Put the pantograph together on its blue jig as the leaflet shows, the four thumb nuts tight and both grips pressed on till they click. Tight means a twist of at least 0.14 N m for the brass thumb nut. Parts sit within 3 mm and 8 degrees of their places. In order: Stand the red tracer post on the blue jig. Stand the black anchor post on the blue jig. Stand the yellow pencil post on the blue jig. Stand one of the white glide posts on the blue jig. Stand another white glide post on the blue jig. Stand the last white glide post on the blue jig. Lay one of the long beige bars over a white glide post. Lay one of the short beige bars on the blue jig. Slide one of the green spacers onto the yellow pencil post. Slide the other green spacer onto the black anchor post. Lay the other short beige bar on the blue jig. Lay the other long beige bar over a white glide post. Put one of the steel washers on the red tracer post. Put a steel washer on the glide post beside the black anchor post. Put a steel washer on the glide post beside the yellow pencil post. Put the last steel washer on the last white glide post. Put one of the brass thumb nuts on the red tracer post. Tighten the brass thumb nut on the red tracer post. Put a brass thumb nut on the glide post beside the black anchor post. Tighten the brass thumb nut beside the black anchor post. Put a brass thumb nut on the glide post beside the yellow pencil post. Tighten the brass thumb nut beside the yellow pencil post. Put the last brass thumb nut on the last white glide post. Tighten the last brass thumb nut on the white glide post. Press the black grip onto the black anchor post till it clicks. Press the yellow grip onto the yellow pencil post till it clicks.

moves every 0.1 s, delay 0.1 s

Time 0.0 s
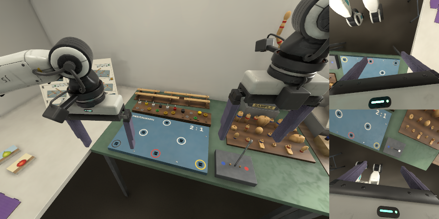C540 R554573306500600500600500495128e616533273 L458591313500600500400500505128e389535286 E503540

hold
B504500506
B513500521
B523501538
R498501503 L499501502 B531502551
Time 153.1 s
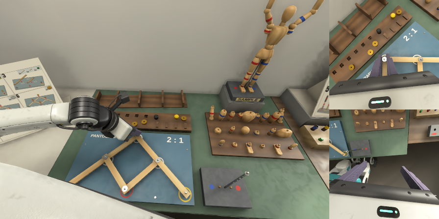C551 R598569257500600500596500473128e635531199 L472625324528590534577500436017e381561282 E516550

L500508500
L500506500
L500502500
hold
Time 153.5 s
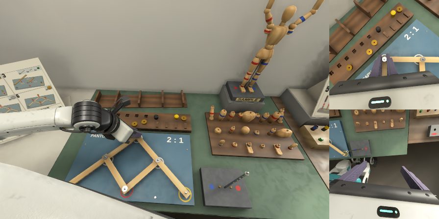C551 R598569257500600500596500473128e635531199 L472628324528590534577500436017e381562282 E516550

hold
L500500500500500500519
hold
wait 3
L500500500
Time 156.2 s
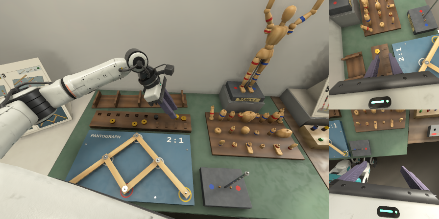C551 R598569257500600500596500473128e635531199 L513615341548588492485500401036e417566308 E516550

L522513510501518499500
L520516509501517499500
L515518507501516499500
L509519504501514500500
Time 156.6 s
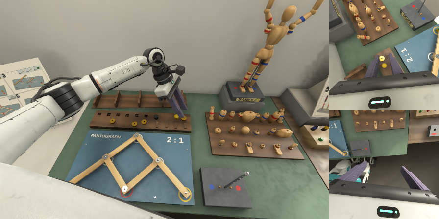C551 R598569257500600500596500473128e635531199 L523621346545587479458499409036e434566313 E516550

L504518502500510500500
L502515502
L500511501501501500500
hold
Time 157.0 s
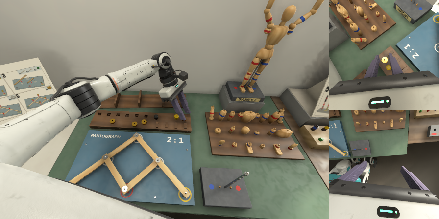C551 R598569257500600500596500473128e635531199 L525628347542586472444499417036e444566313 E516550

L500502500
hold
hold
hold
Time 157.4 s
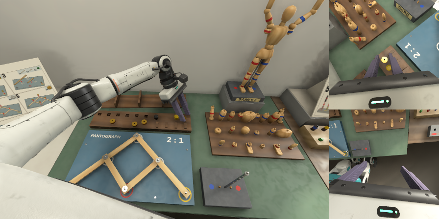C551 R598569257500600500596500473128e635531199 L526630347542587472444500417036e444567313 E516550

L499506501
L499512502
L499511501
L500505500
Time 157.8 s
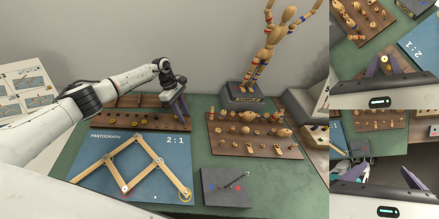C551 R598569257500600500596500473128e635531199 L525633347542587472444500417036e445568312 E516550

L500502500
hold
hold
L500500500500500500464
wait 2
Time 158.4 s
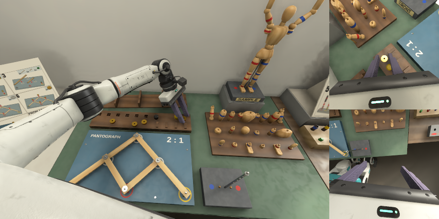C551 R598569257500600500596500473128e635531199 L525634347542587472444500417036e445568312 E516550

hold
hold
hold
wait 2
L500491500
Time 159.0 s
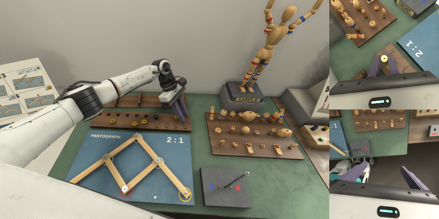C551 R598569257500600500596500473128e635531199 L525634347542587472444500417023e445568312 E516550

L500481500
L500472500
L500467499
L500469500
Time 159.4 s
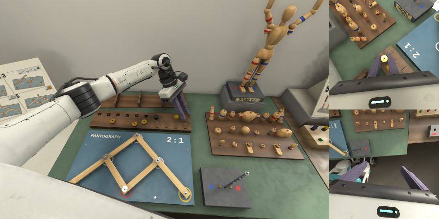C551 R598569257500600500596500473128e635531199 L525625347542587473444500417023e443564314 E516550

L500477500
L500487500
hold
hold
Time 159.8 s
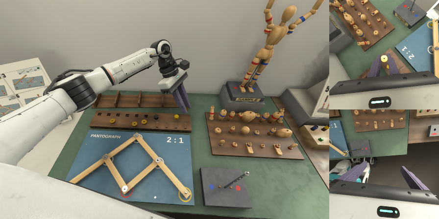C551 R598569257500600500596500473128e635531199 L525616347542587472444500417023e442561315 E516550

hold
B499500500
B490500500
B475500500
B461500500
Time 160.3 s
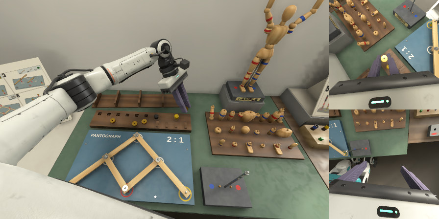C551 R598569257500600500596500473128e635531198 L525617347541587472444500417023e442561313 E516550

B455500500
B458500501
B470500501
B487500500
